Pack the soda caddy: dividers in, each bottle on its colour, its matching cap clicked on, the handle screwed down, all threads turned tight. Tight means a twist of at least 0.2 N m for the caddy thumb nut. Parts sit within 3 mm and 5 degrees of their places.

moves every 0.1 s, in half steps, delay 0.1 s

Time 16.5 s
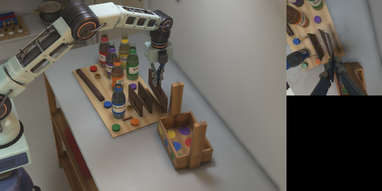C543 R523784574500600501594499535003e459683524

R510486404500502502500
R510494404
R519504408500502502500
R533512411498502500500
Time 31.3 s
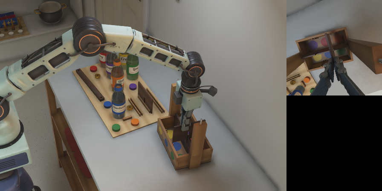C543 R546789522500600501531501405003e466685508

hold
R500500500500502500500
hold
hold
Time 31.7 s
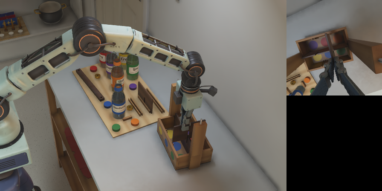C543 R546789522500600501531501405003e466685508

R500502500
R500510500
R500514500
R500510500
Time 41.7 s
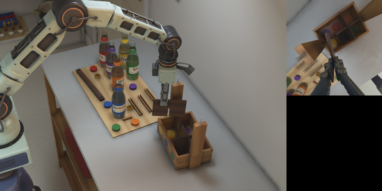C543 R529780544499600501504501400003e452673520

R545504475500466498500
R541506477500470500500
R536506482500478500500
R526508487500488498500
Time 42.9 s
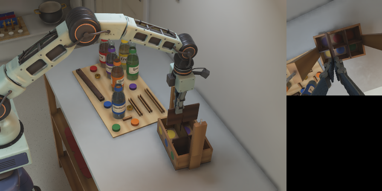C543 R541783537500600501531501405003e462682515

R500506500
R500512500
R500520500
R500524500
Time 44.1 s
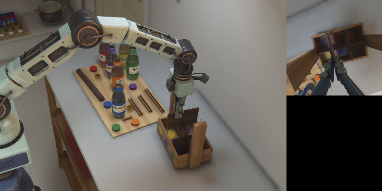C543 R541789537500600501531501405003e463684516

hold
R500504500
R500510500
R498514500
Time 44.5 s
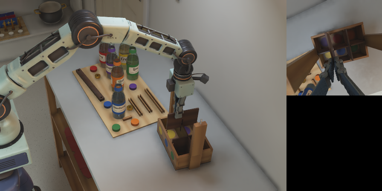C543 R541789537500600501531501405003e463684516

R498510500
R500504500
hold
hold
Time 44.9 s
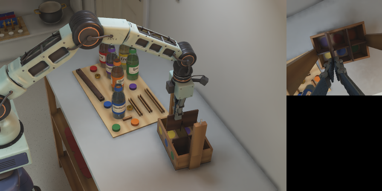C543 R541791537500600501531501405003e464685516

R500512500
R500526500
R500536500
R500538500
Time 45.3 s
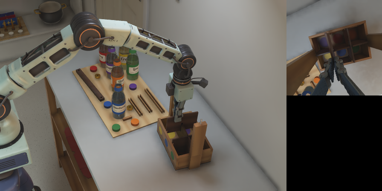C543 R541795537500600501531501405003e464686516

R500540500
R500540500
R500534500
R500526500
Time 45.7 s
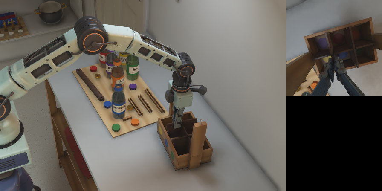C543 R541804537500600501531501405003e467690517

R500516500
R500508500
hold
R500504500
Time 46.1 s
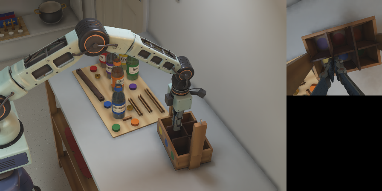C543 R541806537501600501531501405003e467692517

hold
hold
R500500500500500500500
hold
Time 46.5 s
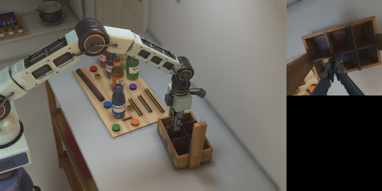C543 R541806537501600501531501405003e467692517

hold
hold
R500500500500500500539
hold
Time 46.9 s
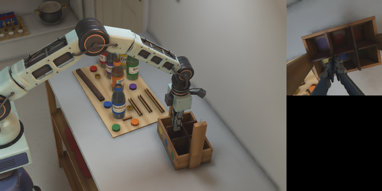C543 R541806537501600501531501405003e467692517

hold
hold
hold
hold
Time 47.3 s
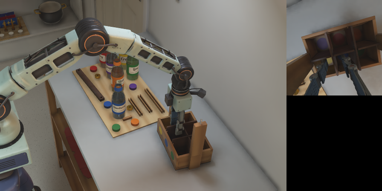C543 R541806537501600501531501405045e467692517

R500490500
R500466500
R494450501
R478456501500502500500
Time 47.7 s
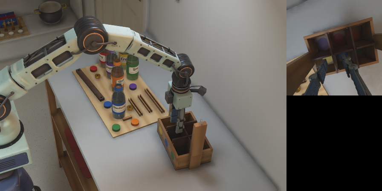C543 R541802537501600501531501405045e466690517

R457468509500504498500
R439470525500508498500
R428468546500510498500
R433468569500510498500
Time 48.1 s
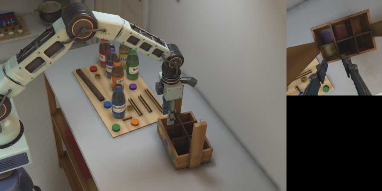C543 R531794541503600501526501404045e459679517

R444470582500510498500
R451470587500510498500
R449470591500510498500
R447468590500510498500
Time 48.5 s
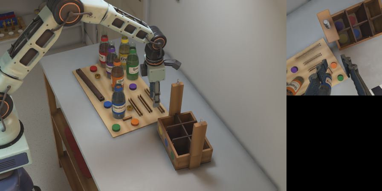C543 R518787559505600502519501402045e448672525

R447470588500512498500
R449470587500512498500
R447470586500510496500
R447470586500510496500
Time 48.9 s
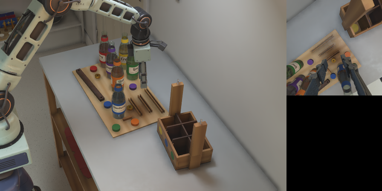C543 R506780578507600501510500401045e439669533

R449470589500510498500
R449470591500510498500
R447474588500510498500
R447474588500508498500
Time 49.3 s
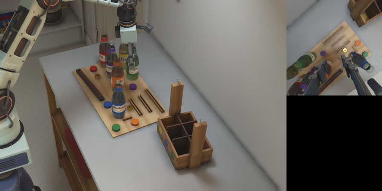C543 R495774598510600500503500400045e430669541

R449478587500508498500
R449482587500510496500
R448488584500510496500
R448492584502508498500
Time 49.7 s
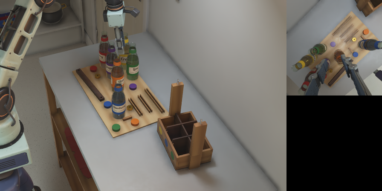C543 R483769616512599499496500400045e424673549

R454496577502506500500
R465498560
R475500539
R490502517
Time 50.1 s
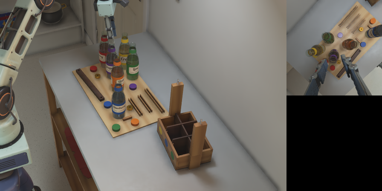C543 R474768631512599499492500400045e421681558

R500504504
R502504500
R500504500500502500500
hold
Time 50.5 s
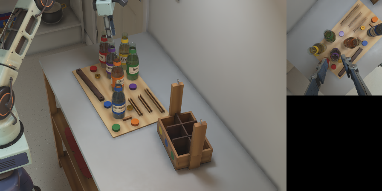C543 R473769633512599500492501400045e421683559

hold
hold
R500512498
R500526498
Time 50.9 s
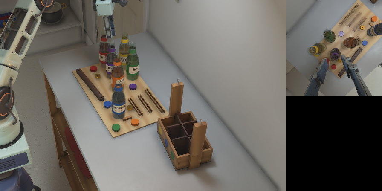C543 R473769633512599500491501400045e420683559

R500540500
R500544500
R500534500
R500522500
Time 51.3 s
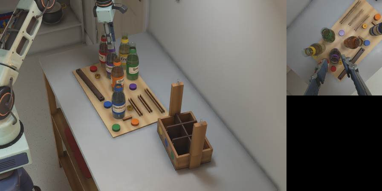C543 R473778632512599499491500400045e421685560

R500510500
R500504500
hold
hold
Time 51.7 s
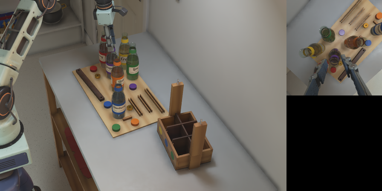C543 R473780632512599499491501400045e421686561

R500500500500500500460
R500500500500500500460
R500500500500500500460
R500500500500500500463
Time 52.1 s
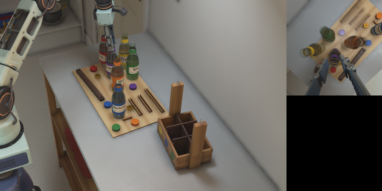C543 R473780632512599499491501400031e421686561

hold
hold
R498488498
R497466496
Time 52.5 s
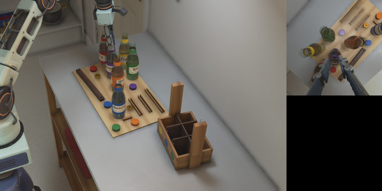C543 R473780632512599499491501400028e421686561

R486444482500502500500
R468438462
R455438440500504500500
R453440424500506500500
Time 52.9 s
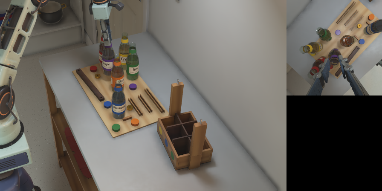C543 R469769627512599500490501400028e418677556

R462442413498506502500
R477442407498506502500
R501440409498506500500
R526442415498506500500
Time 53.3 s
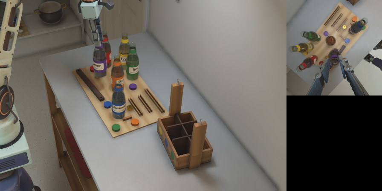C543 R462757608512599499486501401028e409660541

R553446424498506502500
R576452437500506502500
R591458449500506500500
R596466455500506498500
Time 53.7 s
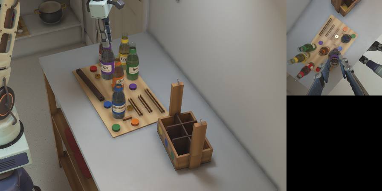C543 R475746592511599498482501402028e410653530

R596478453500506498500
R593486445500506498500
R589496434
R583502427500504498500
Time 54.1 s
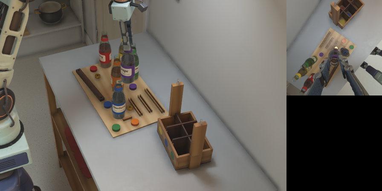C543 R495742581511599498477501403028e419656529

R576508421498506498500
R569510416498506498500e527506489
R565512413500506500500
R563514413500504500500
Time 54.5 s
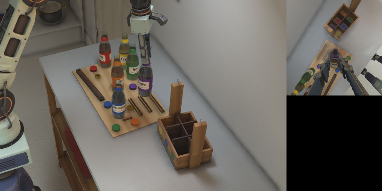C543 R512745564512599497474501404028e426657526

R567514413498504498500
R570516418498506498500
R574516434500506500500
R584518456500506500500
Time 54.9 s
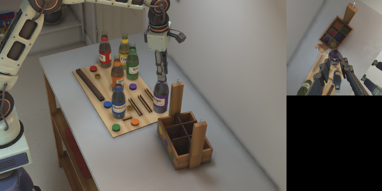C543 R527749545512599497470500405028e435660522

R592518487498506498500
R592520521498504498500
R576516541500502498500
R554510541
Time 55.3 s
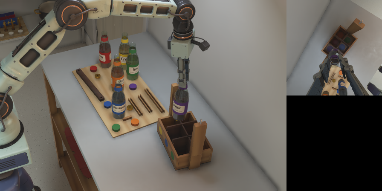C543 R546753545510599496467499406028e452675523

R531502528
R512502514
hold
R498500500
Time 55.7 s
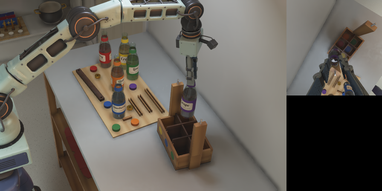C543 R552755550511599496466500406028e460686525

hold
hold
hold
R500496500
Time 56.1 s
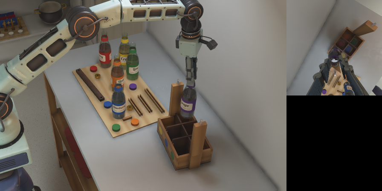C543 R551756550512599496466500406028e460686525

hold
R500500500
R498508500
R498518500
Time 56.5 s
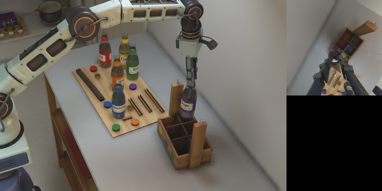C543 R552756550512599496466500406028e460686525

R500522500
R500526500
R498528500
R498528500
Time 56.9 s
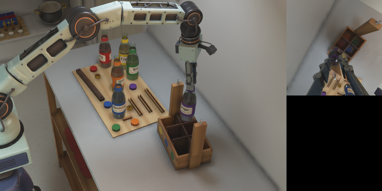C543 R552762550512599496466500406028e460686526

R498528500
R498536500
R498544500
R500546500
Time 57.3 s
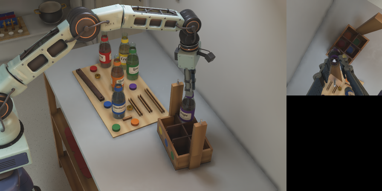C543 R551770550512599496466500406028e460687527

R500540500
R500530500
R498520500
R498510500
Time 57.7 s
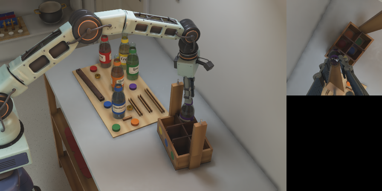C543 R552779550512599496466500406028e461690528

R498504500
R500502500
R500502500
hold
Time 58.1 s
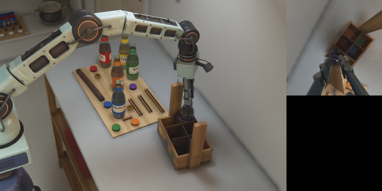C543 R552780550512599496466500406028e461690528

hold
R500498500
hold
hold
